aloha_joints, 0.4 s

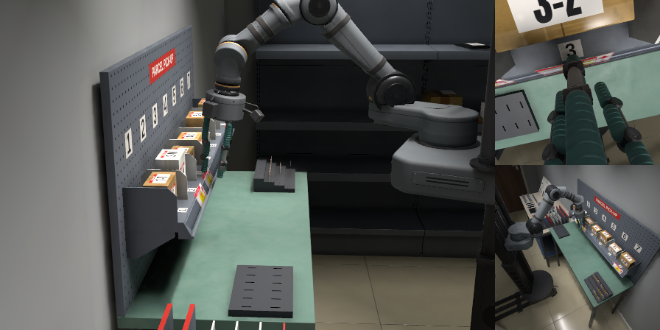R joints 14 -43 35 92 -15 51 -35, 604 174 212, 14 6 -99, 78 -62 7, 43. Torso joints 828. Camera -175 1602 706, 42 -86 -29, -90 -43 -1
[0.238, -0.743, 0.616, 1.613, -0.259, 0.887, -0.613, 0.33, 0.828]

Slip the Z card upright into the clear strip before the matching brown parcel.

[0.280, -0.710, 0.560, 1.651, -0.352, 0.941, -0.641, 0.17, 0.828]
